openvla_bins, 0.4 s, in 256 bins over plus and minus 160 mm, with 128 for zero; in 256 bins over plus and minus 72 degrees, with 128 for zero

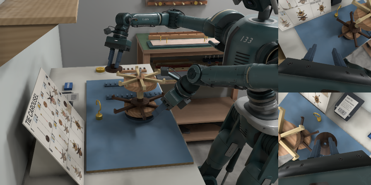R -117 -126 1500, -23 97 3, -88 -22 42, 26. L 74 59 1147, -53 54 66, 56 -36 75, 52. Base. Camera 756, 1 -90 -44

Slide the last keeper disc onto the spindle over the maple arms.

169 110 70 129 126 127 0 128 128 128 128 128 128 122 128 128 128
